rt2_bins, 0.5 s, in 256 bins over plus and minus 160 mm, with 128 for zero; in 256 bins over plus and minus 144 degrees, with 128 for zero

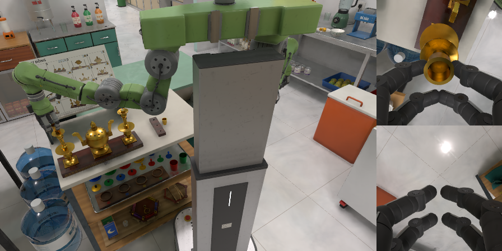R 387 -464 206, 22 -10 -97, 42 91 0, 3, tips 19 -10 146, 18 10 146, -18 10 147, -18 -10 147. L 196 696 250, 0 0 -100, -79 -62 0, 21, tips 19 18 146, 18 -19 146, -18 -5 141, -18 5 141. Base. Camera -758 267 901, 78 -14 -61, -20 -98 -3

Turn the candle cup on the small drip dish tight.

0 128 128 128 128 128 128 248 128 128 128 128 128 128 128 128 128 128 128 128 142 129 128 128 128 73 242 128 129 128 128 127 129 128 127 129 128 128 128 128 128 128
